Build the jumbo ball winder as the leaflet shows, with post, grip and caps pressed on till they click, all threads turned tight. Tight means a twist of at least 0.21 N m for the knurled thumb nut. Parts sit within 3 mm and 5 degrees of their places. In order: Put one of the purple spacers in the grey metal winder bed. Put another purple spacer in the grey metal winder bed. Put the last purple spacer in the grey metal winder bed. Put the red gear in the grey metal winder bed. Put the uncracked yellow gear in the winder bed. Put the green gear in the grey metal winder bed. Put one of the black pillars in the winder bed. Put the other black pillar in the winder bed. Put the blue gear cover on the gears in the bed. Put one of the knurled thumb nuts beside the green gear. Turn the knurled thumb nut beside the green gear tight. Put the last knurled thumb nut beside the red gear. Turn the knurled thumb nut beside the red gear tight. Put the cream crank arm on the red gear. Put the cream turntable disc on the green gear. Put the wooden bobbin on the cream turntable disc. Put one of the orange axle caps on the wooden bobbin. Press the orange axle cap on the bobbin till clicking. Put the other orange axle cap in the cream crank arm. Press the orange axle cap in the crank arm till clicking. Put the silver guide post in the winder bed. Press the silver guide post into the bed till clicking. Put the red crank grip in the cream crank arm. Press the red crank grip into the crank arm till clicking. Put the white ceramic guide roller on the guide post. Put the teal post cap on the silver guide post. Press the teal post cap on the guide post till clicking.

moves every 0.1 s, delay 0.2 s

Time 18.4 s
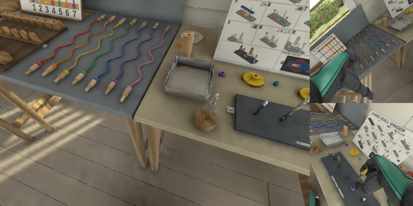C553 R617544290466594493478500598020t515522624i515571625m506544574r490540566l479539559e622520192 L387512299509600496457501410096t515512623i521394624m504394625r487393622l472396602e371524224 E500534

R467474519500498500500
R458493524499498500500
R455507526
R454515526500499500500
R454518526501499501500
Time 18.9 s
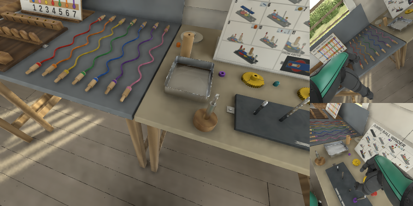C553 R603530298467594491476501597021t515522624i515571625m506544574r490540566l479539559e626521203 L387512299509600496457501410096t515512623i521394624m504394625r487393622l472396602e371524224 E500534

R454518526501498501500
R455519526
R454519526500499500500
R454519526500499500500
R454518526
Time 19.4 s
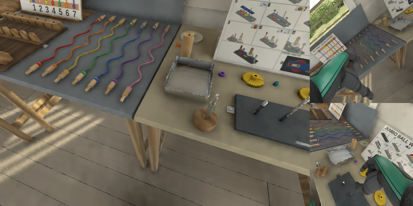C553 R580539311466594491474500596021t515522624i515571625m506544574r490540566l479539559e628523216 L387512299509600496457501410096t515512623i521394624m504394625r487393622l472396602e371524224 E500534

R455518525501499500500
R457518524
R460519522501499500500
R467518519500499500500
R476518514
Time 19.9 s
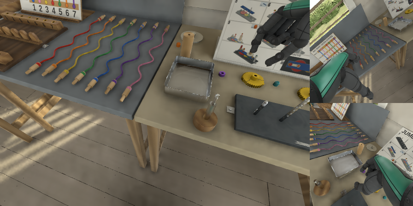C553 R557548323467594490472500596021t515522624i515571625m506544574r490540566l479539559e626531237 L387512299509600496457501410096t515512623i521394624m504394625r487393622l472396602e371524224 E500534

R486514508
R494507503501500500500
hold
hold
hold
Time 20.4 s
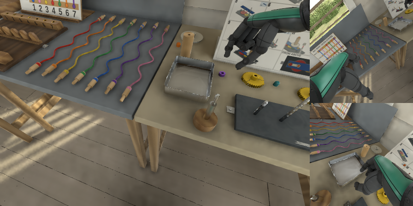C553 R548555328467594490471500596021t515522624i515571625m506544574r490540566l479539559e623536247 L387512299509600496457501410096t515512623i521394624m504394625r487393622l472396602e371524224 E500534

hold
B499496501
R500500499 B498489502
B497481504
B495473506
B494466508
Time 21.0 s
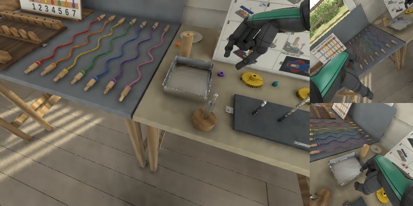C553 R549554328467594490471500596021t515522624i515571625m506544574r490540566l479539559e623536247 L387512299509599496457501410096t515512623i521394624m504394625r487393622l472396602e371524224 E500534

B493458509
B492452510
B490446512
B490442513
B490438514
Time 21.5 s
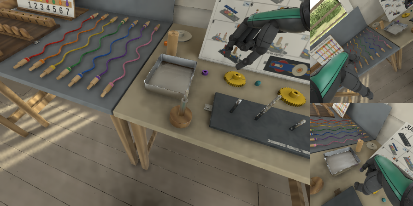C553 R548555328467594490471500596021t515522624i515571625m506544574r490540566l479539559e621536247 L387512299509600496457501410096t515512623i521394624m504394625r487393622l472396602e369524224 E500534

B489436514
B489434514
B489433514
B489433515
B488435515
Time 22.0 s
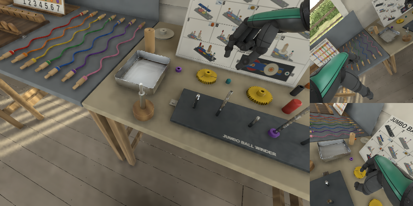C553 R548555328467594490471500596021t515522624i515571625m506544574r490540566l479539559e620536247 L387512299509600496457501410096t515512623i521394624m504394625r487393622l472396602e368524225 E500534

B489437514
B490441513
B491445512
B491451511
B492456509
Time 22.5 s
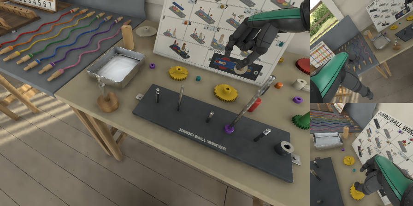C553 R548555328467594490471500596021t515522624i515571625m506544574r490540566l479539559e620536247 L387512299509600497457501410096t515512623i521394624m504394625r487393622l472396602e368524225 E500534

B494464508
B495471506
B496479505
B497487503
hold
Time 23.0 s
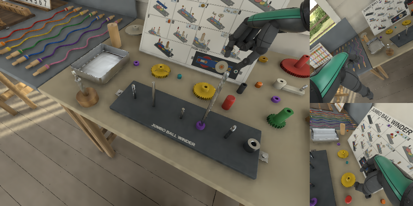C553 R548555328467594490471500596021t515522624i515571625m506544574r490540566l479539559e621536247 L387512299509600496457501410096t515512623i521394624m504394625r487393622l472396602e370524224 E500534

hold
hold
hold
hold
hold
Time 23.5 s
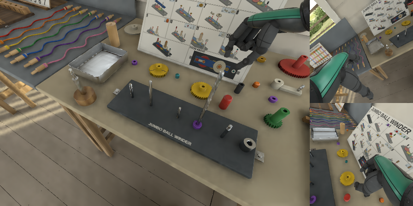C553 R548555328467594490471500596021t515522624i515571625m506544574r490540566l479539559e623536247 L387512299509600496457501410096t515512623i521394624m504394625r487393622l472396602e372524224 E500534

hold
R493497504
R485496509
R473500515
R463507520
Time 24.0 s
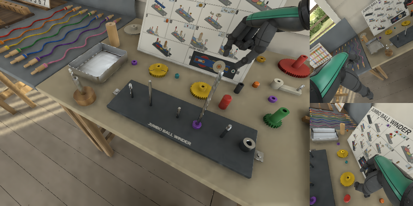C553 R547554329467594490471500596021t515522624i515571625m506544574r490540566l479539559e623536248 L387512299509600496457501410096t515512623i521394624m504394625r487393622l472396602e371524224 E500534

R456512524
R453514526
R452515526
R452515526e466506535
R453516526
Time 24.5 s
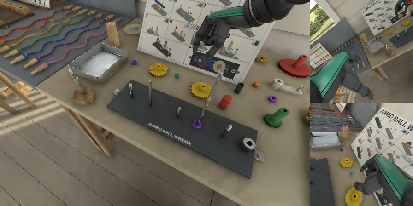C553 R527558340467594490471500596021t515522624i515571625m506544574r490540566l479539559e612541265 L387512299509600496457501410096t515512623i521394624m504394625r487393622l472396602e371524224 E500534

R453515527501500499500
R453516527
R452515527
R453515527501501500500
R454515526
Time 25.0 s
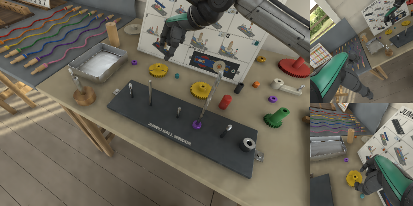C553 R503566353467594489470501595021t515522624i515571625m506544574r490540566l479539560e592544282 L387512299509600496457501410096t515512623i521394624m504394625r487393622l472396602e371524224 E500534

R459515523e459498515
R465515520e464497510
R476514515
R486513509
R494509504
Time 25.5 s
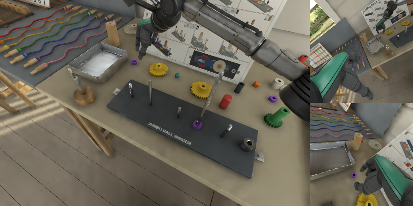C553 R483574365467594489471501596021t515522624i515571625m506544574r490540566l479539560e570544290 L387512299509600496457501410096t515512623i521394624m504394625r487393622l472396602e371524224 E500534

hold
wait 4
R501499500
hold
hold
hold
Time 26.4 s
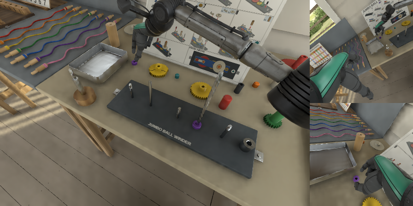C553 R480577366467594490471500596021t515522624i515571625m506544574r490540566l479539559e566545291 L387512299509600496457501410096t515512623i521394624m504394625r487393622l472396602e371524224 E500534

R497506500
R494513500501500500500
R495516499
R499513500
R501510500
R501507500
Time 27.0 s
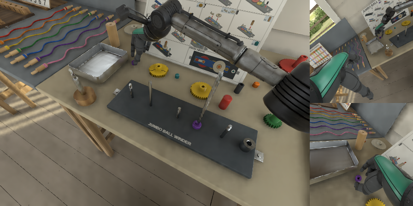C553 R478581366467594491471500596021t515522624i515571625m506544574r490540566l479539560e565547291 L387512299509600496457501410096t515512623i521394624m504394625r487393622l472396602e371524224 E500534

R500504500
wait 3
R500499500t500502500i500498500
Rt500504500i500496500
hold
Rt500504500i500496500
